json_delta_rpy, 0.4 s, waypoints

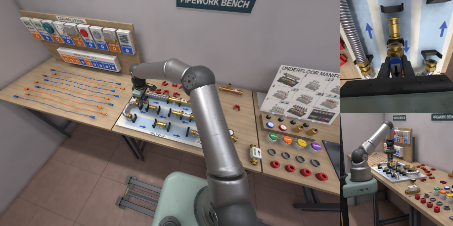R 478 487 98, 0 6 -100, -100 0 0, 25. Base. Camera 3 170 708, 57 16 -81, 27 -96 0

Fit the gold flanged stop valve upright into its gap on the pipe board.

{"arm": {"position": {"x": 0.0, "y": -0.6, "z": -14.9}, "rotation": {"roll": 1.1, "pitch": -0.2, "yaw": 0.0}, "grip": 0.00}}
